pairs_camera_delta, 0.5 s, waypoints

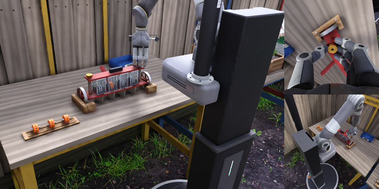R -14 -188 1485, -4 88 48, 4 48 -88, 25, tips 0 -23 176, 30 17 177, 0 26 179, -30 19 177. Base. Camera 719, 4 -88 -47

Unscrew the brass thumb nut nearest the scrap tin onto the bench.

position x=-1 y=+1 z=+0 rotation rx=-0.1 ry=+0.4 rz=+0.2 grip=+12 thumb thumb_x=+0 thumb_y=-8 thumb_z=+0 index index_x=+0 index_y=+8 index_z=+0 middle middle_x=+0 middle_y=+7 middle_z=+0 ring ring_x=+0 ring_y=+8 ring_z=+0 | base forward=+0 left=+0 turn_left=+0.0
